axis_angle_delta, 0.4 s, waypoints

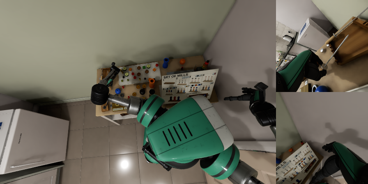R 328 -108 439, 16 52 -84, 87 -47 -13, 96, tips 15 -12 123, 21 106 124, 4 106 125, -13 107 122, -28 104 102. L 66 677 41, -15 -15 -98, 73 -69 -1, 3, tips 15 -34 124, 16 -60 125, 6 -44 74, -10 -41 66, -21 -40 59. Base. Camera -104 110 1070, 24 28 -93, 59 -80 -9

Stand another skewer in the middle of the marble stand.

right position: 0.0 0.0 0.0; thumb: 0.0 0.0 0.0
left position: 0.0 0.0 0.9; rotation: 0.63 -0.78 0.00 1.7; gripper: 0.0; thumb: 0.2 -1.1 -0.3; index: 0.2 1.0 -0.3; middle: 0.0 0.0 -0.5; ring: 0.0 0.0 -0.5; little: 0.1 -0.1 -0.4
base: 0.0 0.0 0.0
